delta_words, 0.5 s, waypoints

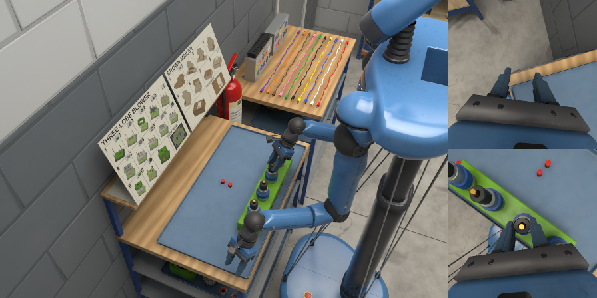R 195 1395 1263, -40 91 -15, -36 0 93, 33. L 14 1429 787, -32 91 -27, -64 0 77, 47. Base. Camera 1557, -1 71 70, 100 2 0

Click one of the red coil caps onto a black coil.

R down 1 open 14 L right 0 close 12 B500500500
